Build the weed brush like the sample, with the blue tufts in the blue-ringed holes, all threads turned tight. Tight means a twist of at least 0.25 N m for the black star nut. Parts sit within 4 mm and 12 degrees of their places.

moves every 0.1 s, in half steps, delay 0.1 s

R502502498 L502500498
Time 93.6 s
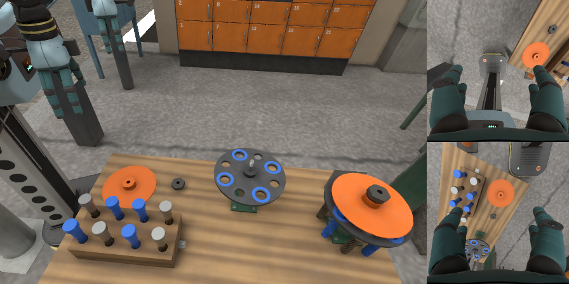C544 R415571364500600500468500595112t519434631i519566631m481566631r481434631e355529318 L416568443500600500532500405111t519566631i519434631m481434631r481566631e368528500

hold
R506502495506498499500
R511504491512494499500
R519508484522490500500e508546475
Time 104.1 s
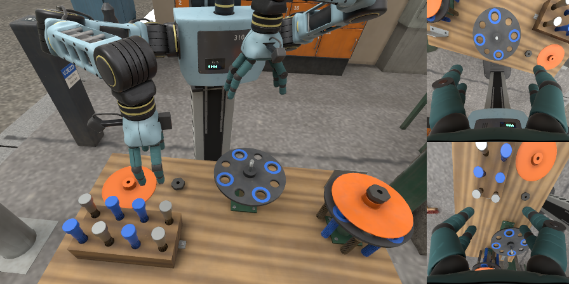C544 R466593330500600500485500599075t519455631i519547631m481547631r481453631e413544385 L527568373499600499402499481111t519566631i519434631m481434631r481566631e593527410

R510634497t500512500i500489500m500489500r500511500e507540483 L626498559
R510634497t500512500i500488500m500488500r500512500e510544481 L628498559
R508624499t500512500i500488500m500488500r500512500e512544481 L628500559
R504612500t500505500i500489500m500489500r500511500e512540483 L628500557
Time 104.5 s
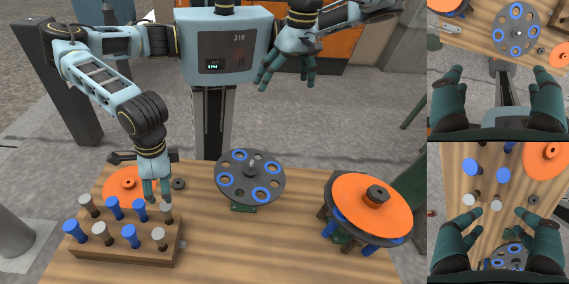C544 R467616330500600500486500599047t519470631i519533631m481533631r481467631e413551383 L547568382499600499402499481111t519566631i519434631m481434631r481566631e610531422

R502588502t500504500i500494500m500494500r500506500 L626500557
R500564502t500504499i500495499m500495499r500505499 L624498559
R500538502t500512497i500484495m500484495r500516495 L624498557
Rt500501500i500498500m500498500r500502500 L620498555
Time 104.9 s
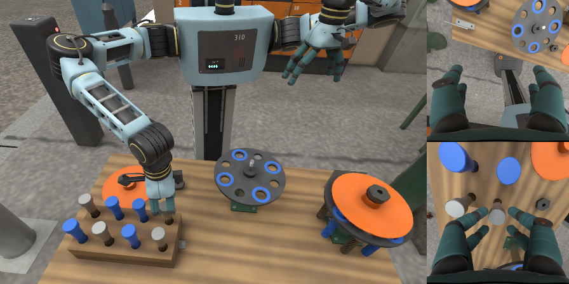C544 R468632329500600500486500599030t519478631i519524631m481524631r481476631e415556381 L567568390499600499402499481111t519566631i519434631m481434631r481566631e624538436

Rt500497501 L601500547
Ri500506502r500494502 L576500535
L544500522
hold
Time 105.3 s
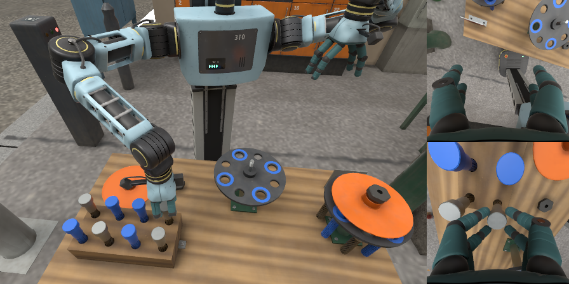C544 R468634329500600500486500599025t519479631i519520631m481520631r481479631e415557380 L585568398499600499402499481111t519566631i519434631m481434631r481566631e631547449

Rm500501500
hold
hold
hold
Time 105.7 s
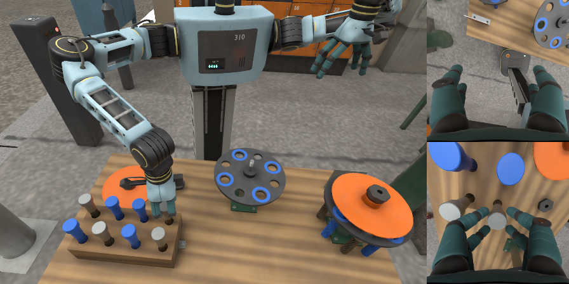C544 R468634329500600500486500599027t519478631i519522631m481522631r481478631e415557380 L587568399500600500402500481111t519566631i519434631m481434631r481566631e632548451

hold
R500498504 L500498504
R500496504
hold
L498498504
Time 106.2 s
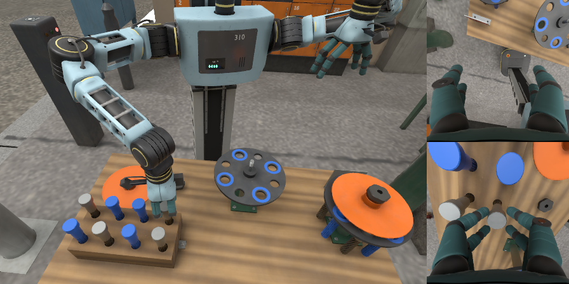C544 R468634329500600500486500599027t519478631i519522631m481522631r481478631e415557380 L587568399500600500402500481111t519566631i519434631m481434631r481566631e632548451

hold
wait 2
R498500502t500503499i500496499m500496499r500504499
R498502500t500507498i500489497m500490497r500511497
Rt500510500i500490500m500490500r500510500
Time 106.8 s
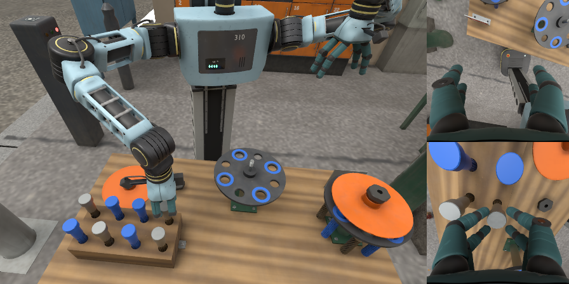C544 R468634329500600500486500599024t519480631i519520631m481520631r481480631e415557381 L587568399500600500402500481111t519566631i519434631m481434631r481566631e632548451

Rt500503500i500495499m500495499r500505499
Rt500505498i500490496m500491496r500510496
R498494502t500506496i500487494m500488494r500512494
R498472502t500509497i500486494m500487495r500514494
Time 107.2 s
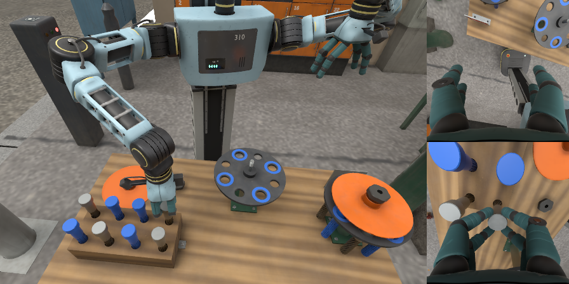C544 R468634329500600500486500599011t519486630i519513630m481512629r481487630e415557380 L587568399500600500402500481111t519566631i519434631m481434631r481566631e632548451

R500442502t500509497i500486494m500488496r500514494
R500406502t500510497i500484493m500487495r500516493
R503378506i500483493m500486494r500517493
R513366513t499510496i500482492m500484493r500518492
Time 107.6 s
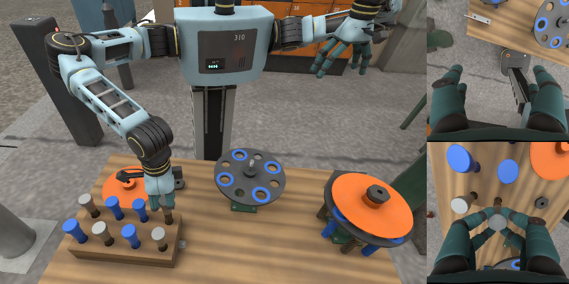C544 R468625329500600499486501599007t519488629i519511629m481510629r481489629e414555381 L587568399500600500402500481111t519566631i519434631m481434631r481566631e632548451

R530366523t499511495i500481491m500483492r500519491e513446507
R558382541502502500500
R582402557
R599420569
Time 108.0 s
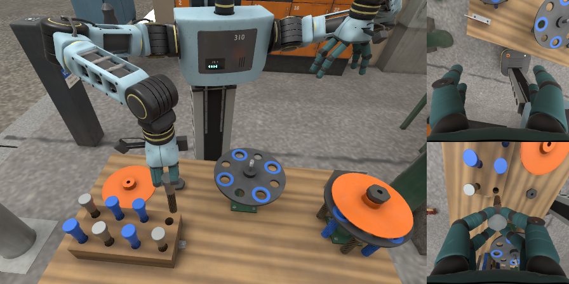C544 R474605333500600499487501599006t519489629i519511629m481510629r481489629e414547383 L587568399500600500402500481111t519566631i519434631m481434631r481566631e632548451

R607432575
R614444578
R614454580
R618464582
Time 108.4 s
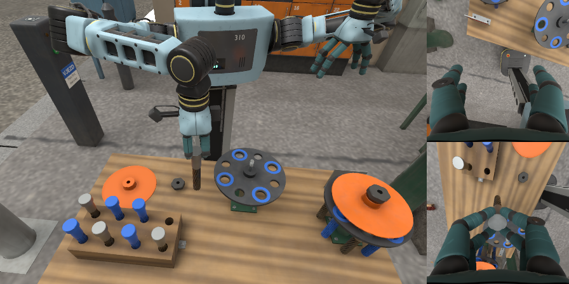C544 R491594344500600500487500599006t519489629i519511629m481510629r481489629e422541381 L587568399500600500402500481111t519566631i519434631m481434631r481566631e632548451

R618472584e583466488
R620482583e591468490
R620486583500502498500
R622488583
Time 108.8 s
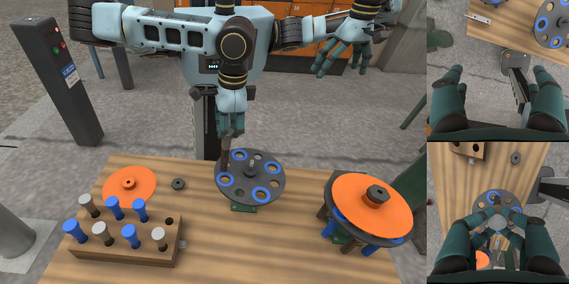C544 R510590357500600500487500599006t519489629i519511629m481510629r481489629e435535379 L587568399500600500402500481111t519566631i519434631m481434631r481566631e632548451

R620490583
R616496582
R605504575
R575516553
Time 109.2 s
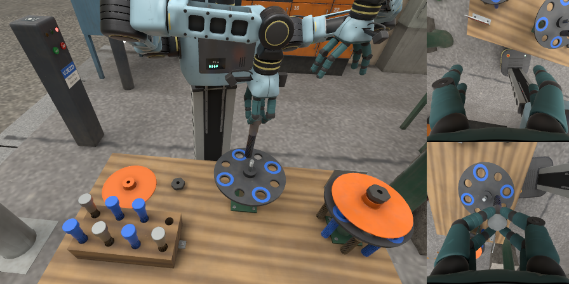C544 R530588370500600499488501599006t519489629i519511629m481510629r481489629e452532379 L588568399500600500402500481111t519566631i519434631m481434631r481566631e632548451

R541528532
R515524515
R503514506
R498504502
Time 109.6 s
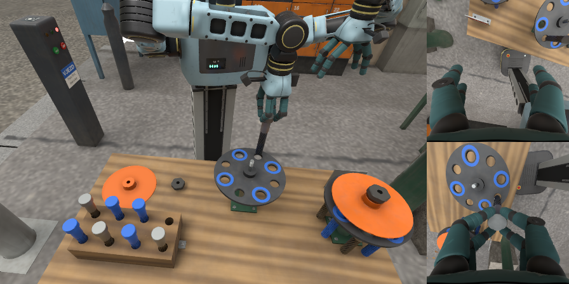C544 R538592375500600500488500599006t519489629i519511629m481510629r481489629e461532379 L588568399500600500402500481111t519566631i519434631m481434631r481566631e632548451

hold
hold
Rt499510496i501481490m501484492r501519490
R498504502
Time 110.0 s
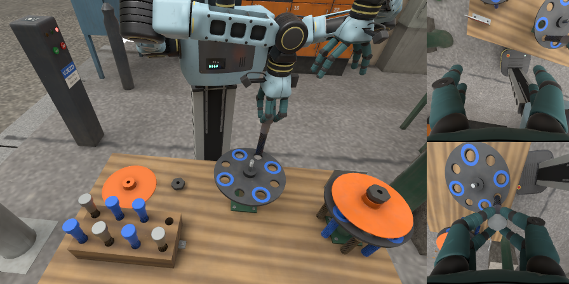C544 R538593375500600500488500599006t519489629i519511629m481510629r481489629e461533379 L588568400500600500402500481111t519566631i519434631m481434631r481566631e632548451

R496514504
R498528504i501481490m501484492r501519490
R498542504i501481490m501484492r501519490
R498560502i501481490m501484492r501519490
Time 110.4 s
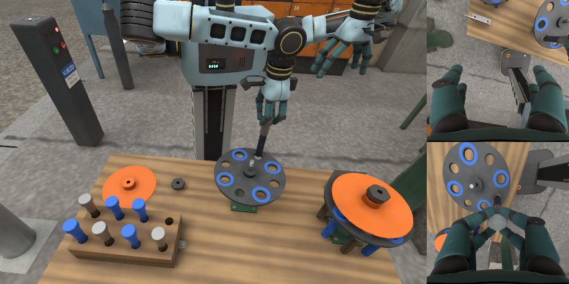C544 R538596376500600500488500599006t519489629i519511629m481510629r481489629e461533379 L587568399500600500402500481111t519566631i519434631m481434631r481566631e632548451

R498582500i501481490m501484492r501519490
R496602500i501481490m501484492r501519490
R496614500i501481490m501484492r501519490
R496614502i501481490m501484492r501519490
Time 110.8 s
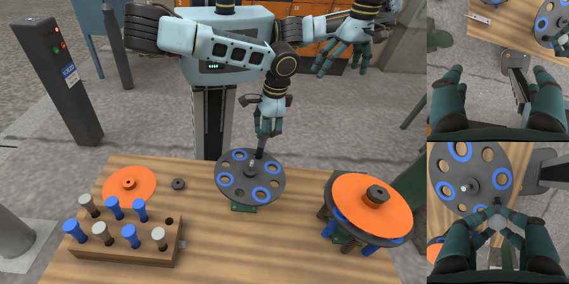C544 R538610375500600500488500599006t519489629i519511629m481510629r481489629e462538377 L588568399500600500402500481111t519566631i519434631m481434631r481566631e632548451

R496602504500500500500t498510496i501481490m501484492r501519490e519540490
R498582504i501481491m502484493r501519491e518530494
R498560502i502481491m502484493r502519491
R498538502i502481491m502484493r502519491
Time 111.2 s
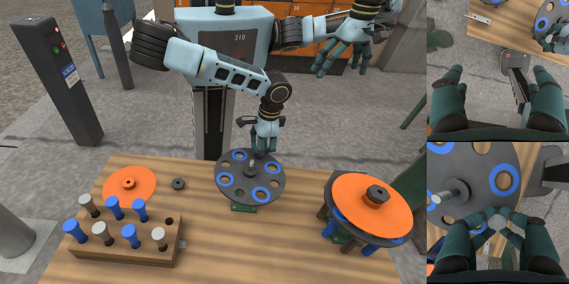C544 R538626375500600500488500599006t519489629i519511629m481509629r481489629e465545375 L587568399500600500402500481111t519566631i519434631m481434631r481566631e632548451

R498520502i502481491m502484492r502519491
Ri502481491m502484492r502519491
Ri502481491m502484492r502519491
Ri502481491m502484492r502519491
Ri502481490m502484492r502519490
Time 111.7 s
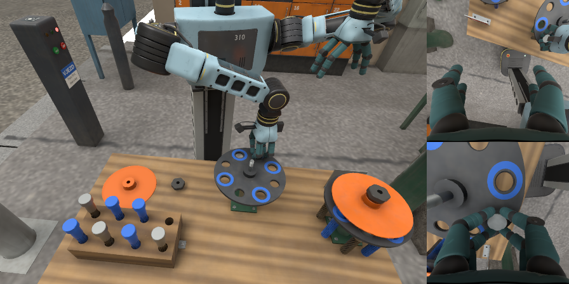C544 R537630375500600500488500599006t519488629i519511630m481509629r481489630e466547375 L587568399500600500402500481111t519566631i519434631m481434631r481566631e632548451

Rt499508497i501485493m501488494r501514493
Rt500503499i500495498m500496498r500505498
Rt500499500i500501500m500501500r500499500
Rt500497500i500503500m500503500r500497500
R500500502t499495500i500505500m500505500r500495500
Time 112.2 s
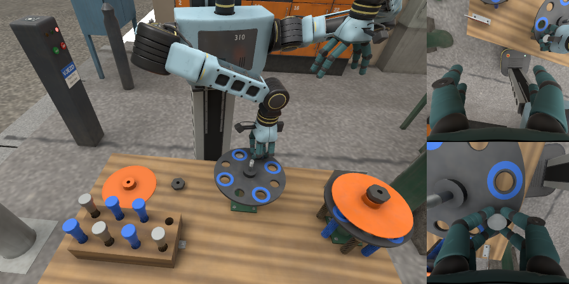C544 R537630375500600500488500599009t520487630i519512630m481510629r481488630e466547375 L587568400500600500402500481111t519566631i519434631m481434631r481566631e632548451

Rt499491501i500509501m500511501r500491501
Rt499491501i500510501m500512501r500490501
Rt499492501i500509501m500507501r500493501
R496494502t500497501i500507501r500497501
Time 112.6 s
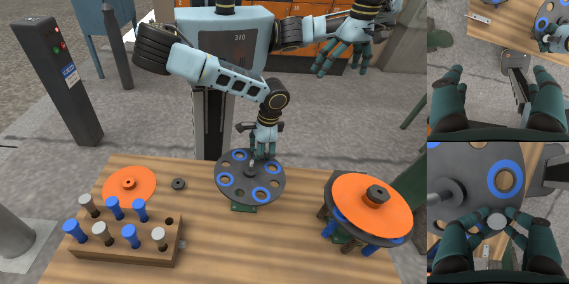C544 R538630375500600500488500599027t519478631i519520631m481521630r481479631e466547375 L588568400500600500402500481111t519566631i519434631m481434631r481566631e632548451

R496474502t500500501i500505500
R496450500t500503499i500496499m500496499r500505499
R487420491t500510497i500484496m500487496r500515495
R472404480500498500500t500501500i500497500m500501501r500499500
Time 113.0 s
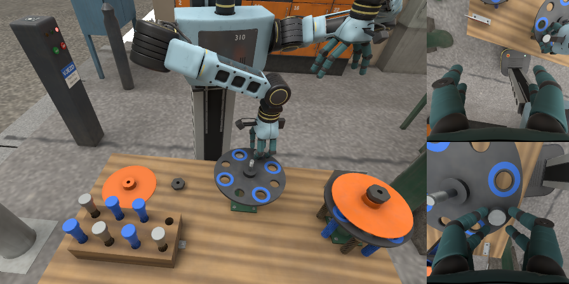C544 R538625375500600500488500599029t519478631i519523631m481520630r481480631e465546375 L588568399500600500402500481111t519566631i519434631m481434631r481566631e632548451

R446420457500496500500i500502501r500496501
R422448433500494500500r500493502
R404476416500494500500
R395492409500494500500m500501500
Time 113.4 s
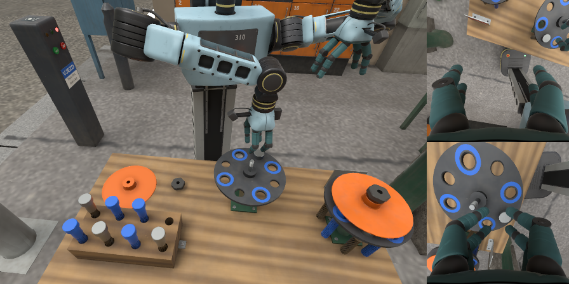C544 R529614368501600500486500599027t519478631i519521631m481521631r481479631e456540375 L588568400500600500402500481111t519566631i519434631m481434631r481566631e632548451

R393502407500492500500
R393506409500492502500
R393510409500492502500
R393512409498492502500
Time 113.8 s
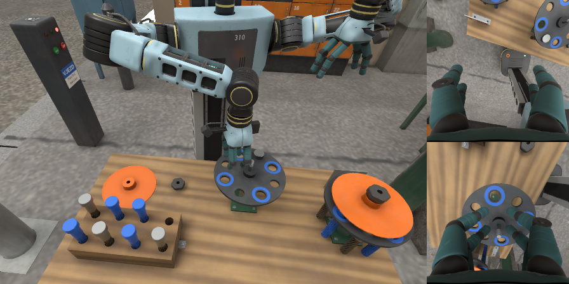C544 R512614352501600500482500598028t519478631i519522631m481522631r481479631e441543375 L587568399500600500402500481111t519566631i519434631m481434631r481566631e632548451

R393514407498492502500
R393516407498492502500
R393514407500492500500e459518508
R395514409498492500500
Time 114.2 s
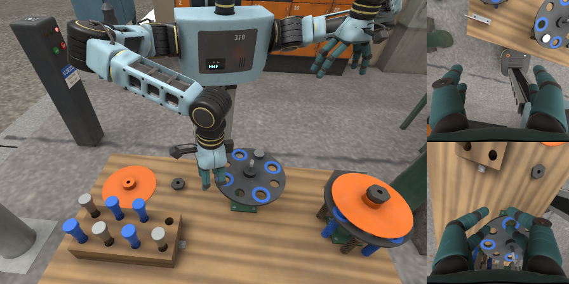C544 R495616337500600501477500597028t519478631i519522631m481522631r481479631e431547376 L587568399500600500402500481111t519566631i519434631m481434631r481566631e632548451

R395514409498494500500
R395516409498492500500
R397522409
R402534417498494502500
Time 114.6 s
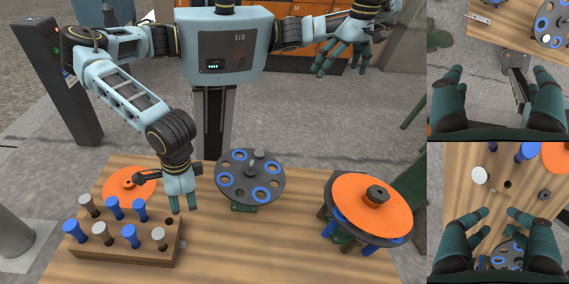C544 R478619322501600501473500596028t519478631i519522631m481522631r481479631e426550377 L587568400500600500402500481111t519566631i519434631m481434631r481566631e632548451

R426556436498494502500
R452574460
R476574480
R491562493
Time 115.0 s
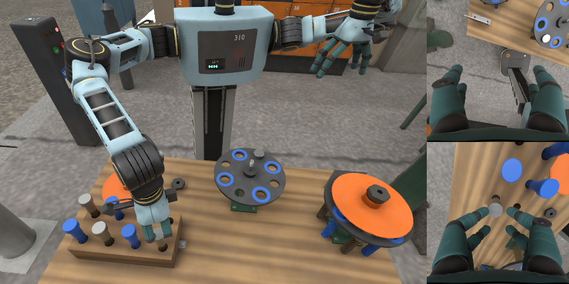C544 R467628311501600501470499596028t519478631i519522631m481522631r481479631e426556375 L587568399500600500402500481111t519566631i519434631m481434631r481566631e632548451

R498538500
R500518502
hold
hold
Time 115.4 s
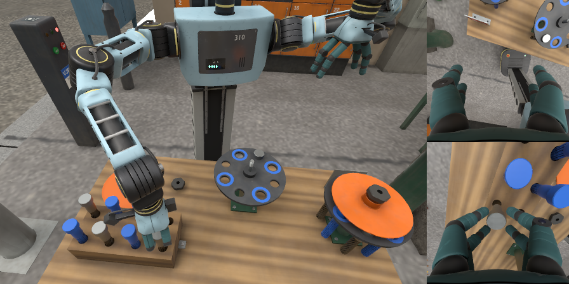C544 R466634311500600500470500595028t519478631i519522631m481522631r481479631e427560374 L587568399500600500402500481111t519566631i519434631m481434631r481566631e632548451

R500500502
hold
Rt500511500i500489500m500489500r500510500
Rt500504499i500494499m500494499r500506499
Rt500504500i500496500m500496500r500504500
Rt500498500i500495500m500495500r500505500
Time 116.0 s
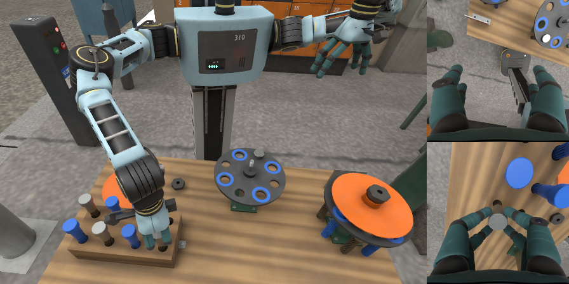C544 R466635311500600500470500595016t519484631i519516631m481516631r481484631e427560374 L587568399500600500402500481111t519566631i519434631m481434631r481566631e632548451

Rt500506499i500493498m500492498r500507498
Rt500512496i500485494m500485494r500515494
Rt500516493i500480489m500480489r500521489
Ri500480490m500482491r500518491
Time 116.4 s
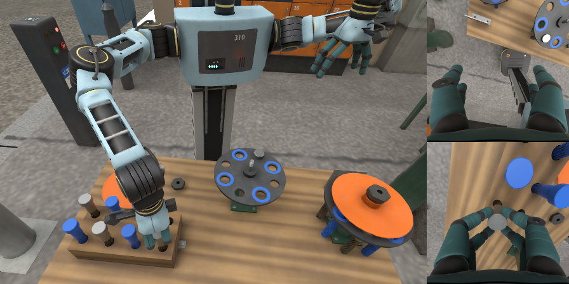C544 R466635311500600500470500595011t519486631i519513631m481511630r481488630e427560374 L587568399500600500402500481111t519566631i519434631m481434631r481566631e632548451

R500482502m500483491r500517491
R500456504i500482491
R500420504t499510496
R498388504
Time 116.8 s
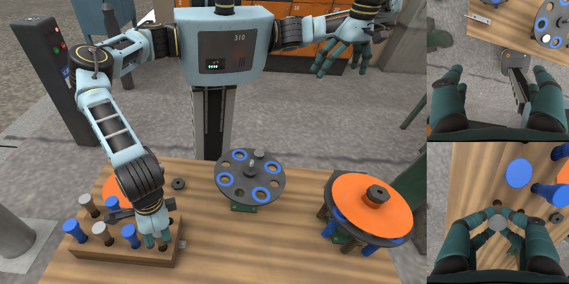C544 R466633311500600500470500595006t520489629i519511630m481510629r481489629e427559375 L587568399500600500402500481111t519566631i519434631m481434631r481566631e632548451

R509368507e503444510
R530362517500498500500e513438509
R559378531500496500500
R588402544500494500500
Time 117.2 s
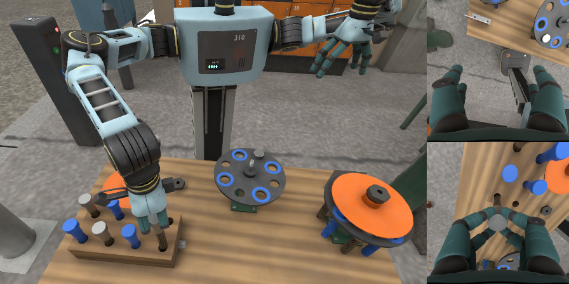C544 R467614311500600500470500595006t520489629i519511630m481510629r481490629e426551376 L587568399500600500402500481111t519566631i519434631m481434631r481566631e632548451

R609426554500492500500
R622442561502492500500
R626450563502490500500
R628454565500490500500
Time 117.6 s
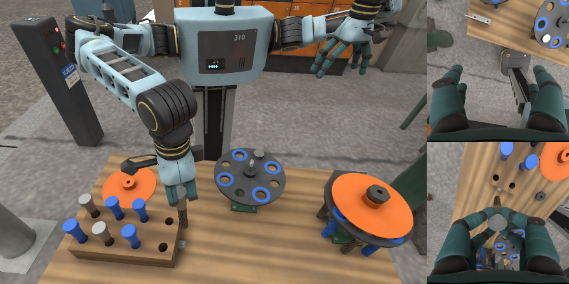C544 R484600319500600500467500594006t520489629i519511630m481509629r481490629e432544376 L587568399500600500402500481111t519566631i519434631m481434631r481566631e632548451

R628458565500492500500
R628464565500492498500
R631468566500492498500
R631474566500490498500
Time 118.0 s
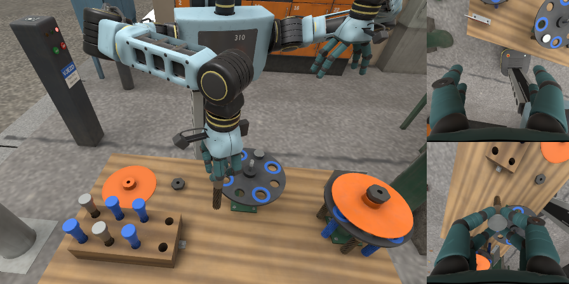C544 R505593329500600500462500592006t520489629i519511630m481509629r481490629e444540375 L587568399500600500402500481111t519566631i519434631m481434631r481566631e632548451

R633480566500490500500e603488511
R633484566502492498500
R630488564500492498500
R624492563500492498500
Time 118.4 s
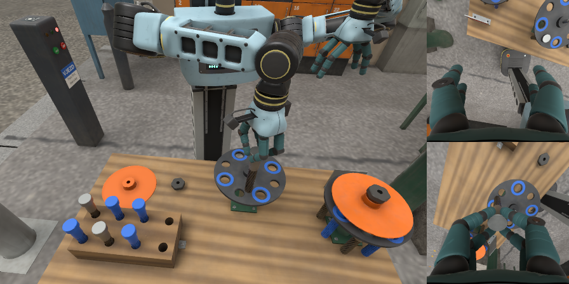C544 R527590339500600500457500590006t520489629i519511630m481509629r481490629e460538377 L587568399500600500402500481111t519566631i519434631m481434631r481566631e632548451

R599504553500492498500
R563520534
R528526518
hold
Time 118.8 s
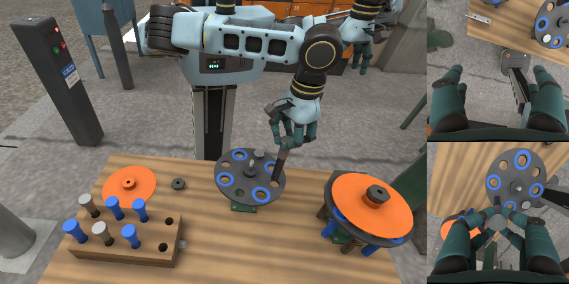C544 R545590348500600500453500588006t520489629i519511630m481509629r481490629e475539380 L588568400500600500402500481111t519566631i519434631m481434631r481566631e632548451

hold
hold
hold
hold
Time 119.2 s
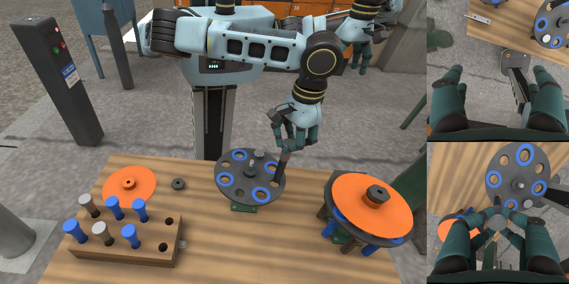C544 R546593348500600500453500588006t520489629i519511630m481509629r481490629e475541380 L587568399500600500402500481111t519566631i519434631m481434631r481566631e632548451

hold
hold
R494498503
R494498503
hold
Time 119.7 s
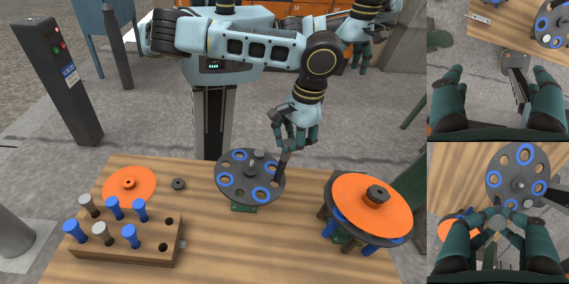C544 R546593348501600500453500588006t520489629i519511630m481509629r481490629e475541380 L588568399500600500402500481111t519566631i519434631m481434631r481566631e632548451

hold
hold
R494508503
R494520505
R494536505
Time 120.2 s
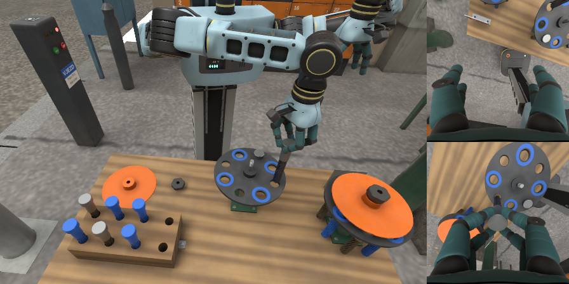C544 R546593348500600500453500588006t520489629i519511630m481509629r481490629e475541380 L588568399500600500402500481111t519566631i519434631m481434631r481566631e632548451

R496550502
R496572500
R496594500
R496610500
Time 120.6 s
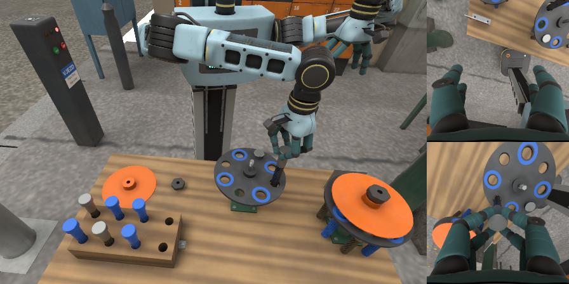C544 R545601348500600500453500588006t520489629i519511630m481509629r481490629e474544378 L588568399500600500402500481111t519566631i519434631m481434631r481566631e632548451

R498616500
R498606500
R498592502
R498570502
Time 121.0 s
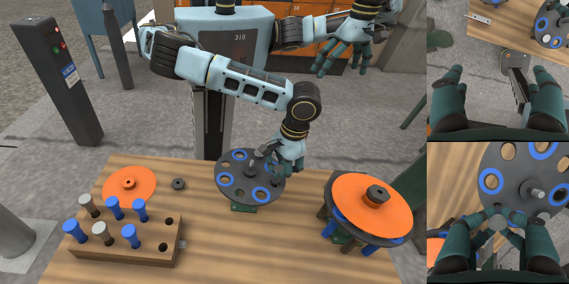C544 R545620348500600500453500588006t520489629i519511630m481509629r481490629e475552376 L588568399500600500402500481111t519566631i519434631m481434631r481566631e632548451

R496550502
R496528502
hold
hold
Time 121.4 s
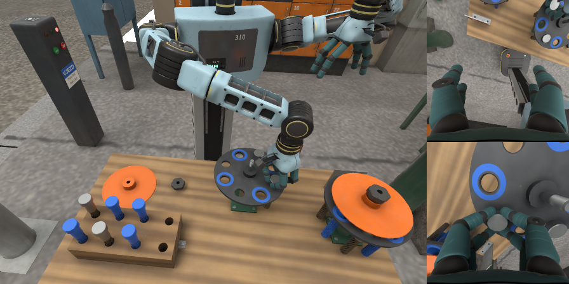C544 R545630348500600500453500588006t520489629i519511630m481509629r481490629e475557375 L588568399500600500402500481111t519566631i519434631m481434631r481566631e632548451

R498498502
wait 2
R498498502t499508496i500484492m500486493r500514493
Rt499500499i500494497m500496498r500504497
Rt499492502i500506501m500508502r500493501
Rt499490502i500511502m500512502r500489502
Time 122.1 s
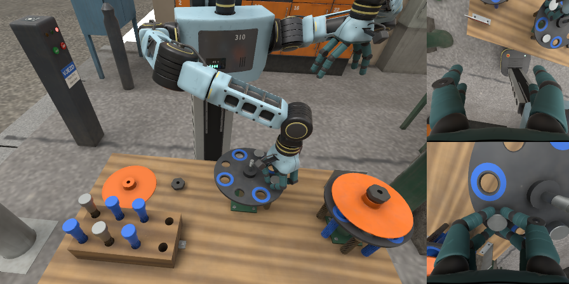C544 R545630348500600500453500588008t520488629i519512630m481510629r481488629e475557375 L588568399500600500402500481111t519566631i519434631m481434631r481566631e632548451

Rt499490502i500512502m500514502r500489502
Rt499492501i500509501r500491501
Rt500496500i500506500m500504500r500497500
Rt500498500i500504500m500501500
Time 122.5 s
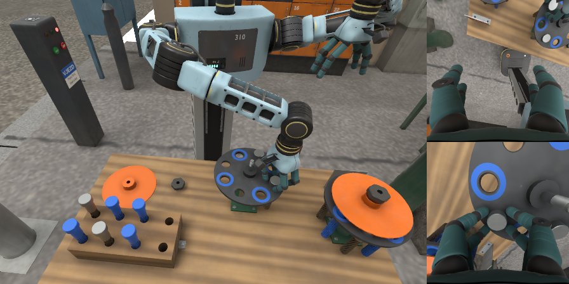C544 R545630348500600500453500588029t518477631i519522631m481523631r481477631e475557375 L588568400500600500402500481111t519566631i519434631m481434631r481566631e632548451

R496488502i500503500m500499500r500501500
R496464502t500504499i500494499m500493498r500507498
R484438499500498500500t500511497i500483495m500484495r500516495
R459416496500494500500t500516494i500476491m500478491r500522491e461450496
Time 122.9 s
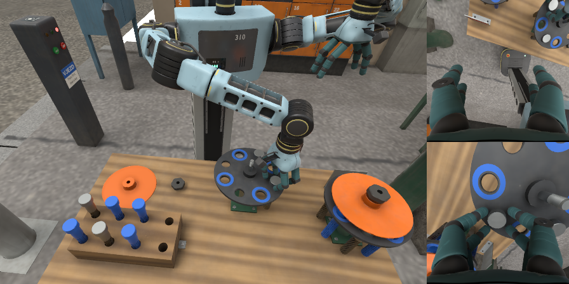C544 R545627348500600500453500588027t519478631i519522631m481520630r481480630e475556375 L588568399500600500402500481111t519566631i519434631m481434631r481566631e632548451

R429416490500488500500t500497501i500504501m500505502r500495502e431444492
R398432483500482500500t500492503
R376454481500480500500i500514505
R365472478500478502500
